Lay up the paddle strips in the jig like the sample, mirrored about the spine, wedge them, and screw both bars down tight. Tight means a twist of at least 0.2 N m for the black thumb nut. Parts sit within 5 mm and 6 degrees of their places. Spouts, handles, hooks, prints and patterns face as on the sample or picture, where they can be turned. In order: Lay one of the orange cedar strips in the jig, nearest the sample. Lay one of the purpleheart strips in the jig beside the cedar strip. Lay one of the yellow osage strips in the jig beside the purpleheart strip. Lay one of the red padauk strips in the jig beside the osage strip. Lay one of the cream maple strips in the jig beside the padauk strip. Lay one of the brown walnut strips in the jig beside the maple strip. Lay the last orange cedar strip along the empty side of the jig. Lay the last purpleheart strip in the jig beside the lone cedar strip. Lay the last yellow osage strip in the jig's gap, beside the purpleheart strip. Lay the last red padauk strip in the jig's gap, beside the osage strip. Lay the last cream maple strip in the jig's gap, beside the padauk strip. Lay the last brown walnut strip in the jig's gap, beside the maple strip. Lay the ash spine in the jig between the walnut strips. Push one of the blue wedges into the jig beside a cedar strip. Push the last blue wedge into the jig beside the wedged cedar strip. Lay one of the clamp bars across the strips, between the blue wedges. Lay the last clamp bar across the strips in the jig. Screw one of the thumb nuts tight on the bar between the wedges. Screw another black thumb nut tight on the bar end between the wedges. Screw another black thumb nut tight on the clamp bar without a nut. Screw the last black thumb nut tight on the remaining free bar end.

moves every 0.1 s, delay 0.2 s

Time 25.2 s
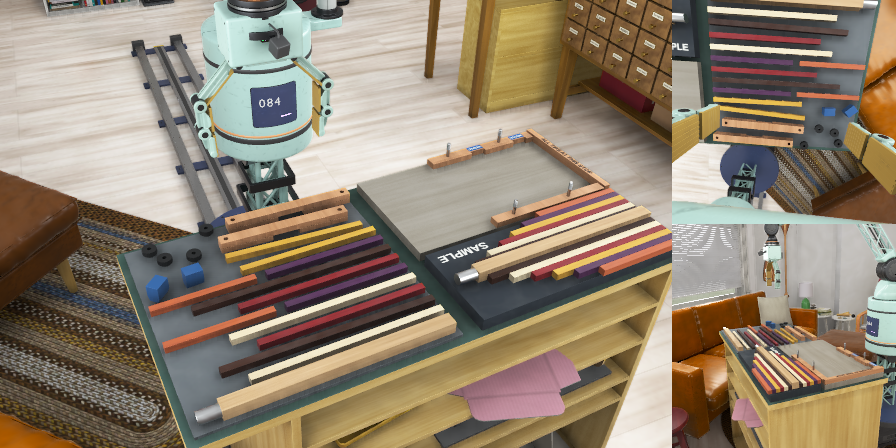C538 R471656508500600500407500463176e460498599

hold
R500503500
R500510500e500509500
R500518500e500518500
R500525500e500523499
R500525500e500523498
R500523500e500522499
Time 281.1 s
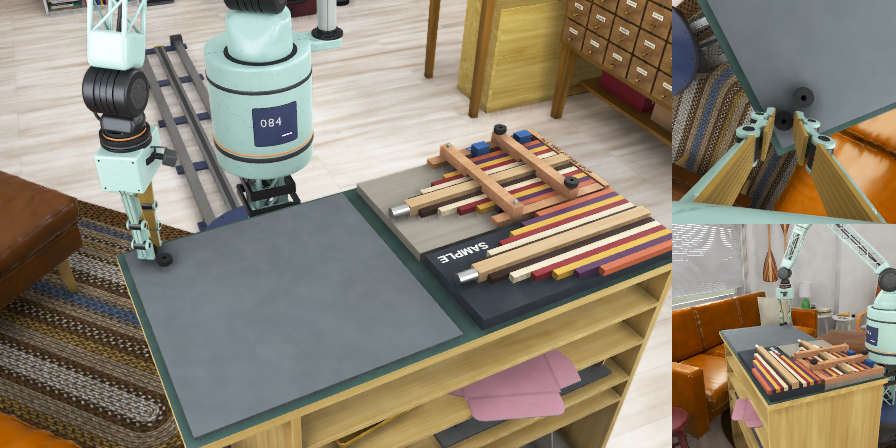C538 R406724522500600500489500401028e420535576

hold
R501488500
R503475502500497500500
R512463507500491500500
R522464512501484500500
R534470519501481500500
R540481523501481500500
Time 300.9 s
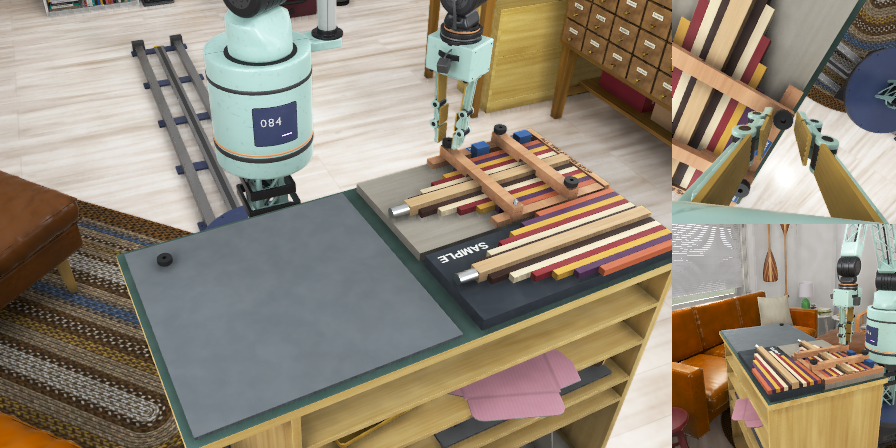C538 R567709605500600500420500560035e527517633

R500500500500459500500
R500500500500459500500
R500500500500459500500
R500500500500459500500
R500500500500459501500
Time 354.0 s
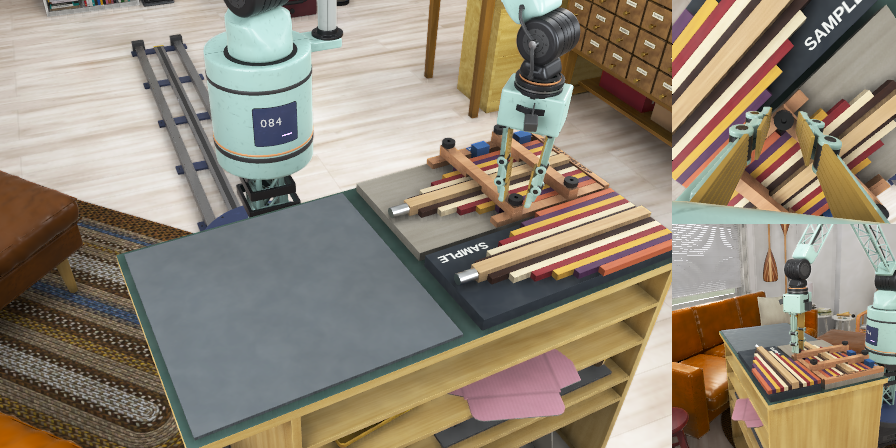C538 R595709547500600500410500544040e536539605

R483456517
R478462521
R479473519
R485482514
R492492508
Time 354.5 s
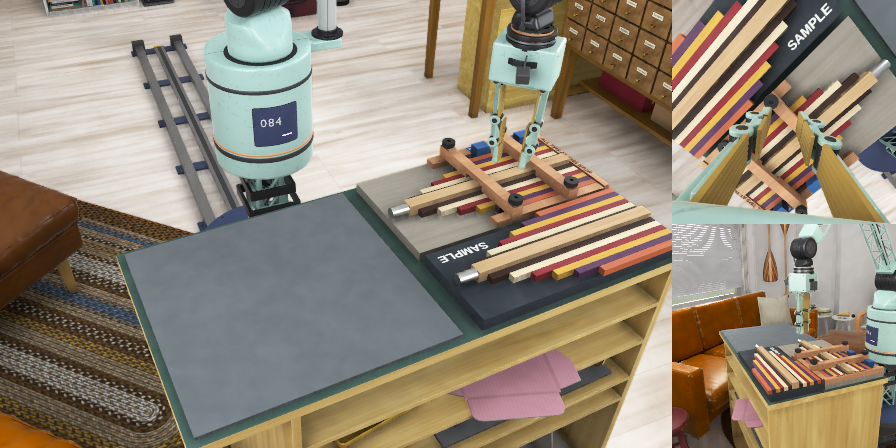C538 R588687554501600499410501544040e525524616

hold
hold
hold
hold
R500500500
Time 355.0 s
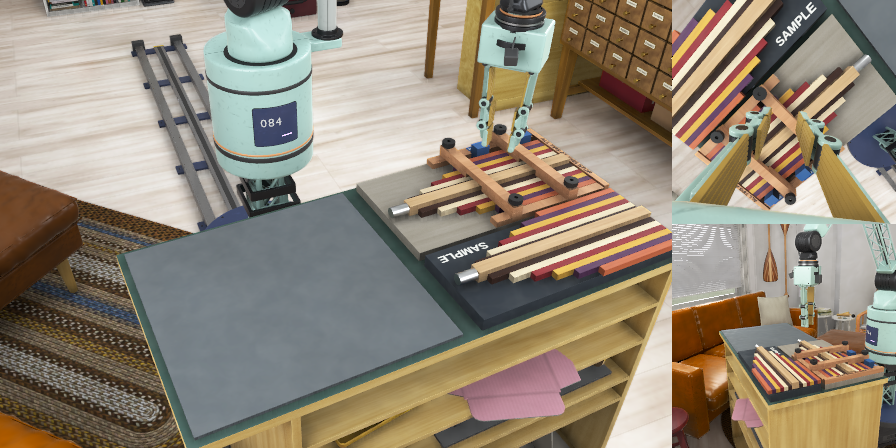C538 R584682558500600500410500544040e521520620

hold
hold
hold
hold
hold
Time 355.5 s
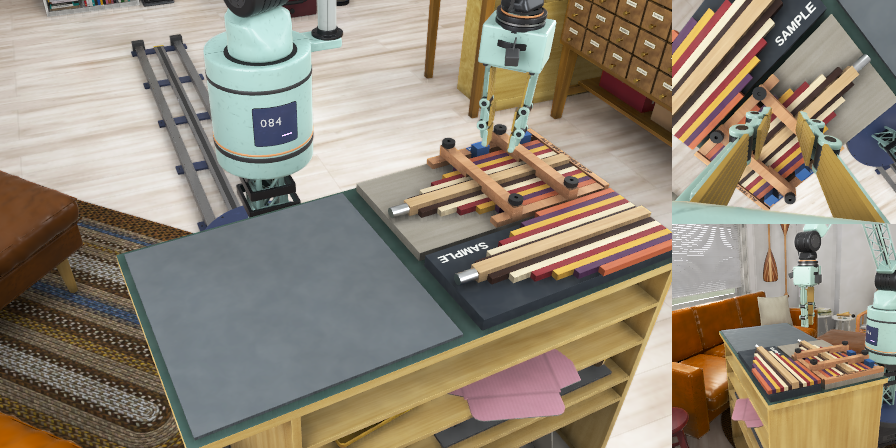C538 R584682558500600500410500544040e521520620

hold
hold
hold
hold
hold
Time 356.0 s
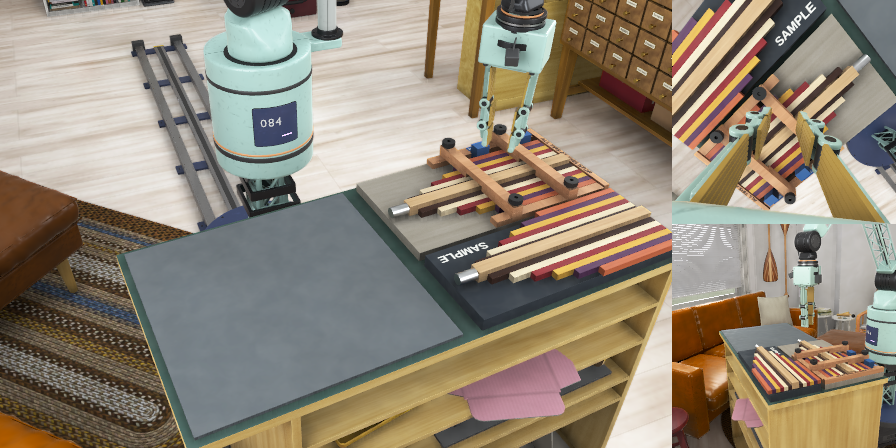C538 R584682558500600500410500544040e521520620

done
